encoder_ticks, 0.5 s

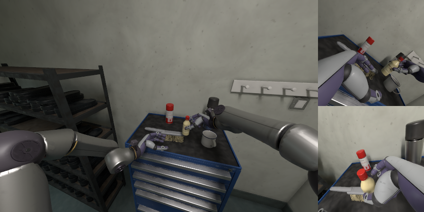R joints -18 27 81 20 25 19, 625 -47 1120, 9 78 -62, 99 -10 1, 13, tips 15 22 136, 24 73 138, 5 31 79, -11 28 70. L joints 5 17 123 123 41 -80, 509 75 1069, 29 -94 -21, -96 -29 -1, 65, tips 16 -11 137, 26 -92 138, 5 -92 138, -15 -92 134. Camera 61 17 1480, 90 17 -40, 19 -98 0
1849,2352,2968,2270,2332,2266,13,15,22,136,24,73,138,5,31,79,-11,28,70,2107,2237,3449,3445,2516,1142,65,16,-11,137,26,-92,138,5,-92,138,-15,-92,134

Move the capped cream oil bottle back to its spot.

1799,2412,2925,1683,2265,2947,1,20,41,132,22,54,132,5,32,78,-11,28,70,2107,2237,3449,3445,2516,1142,65,16,-10,137,26,-92,138,5,-92,138,-16,-93,134
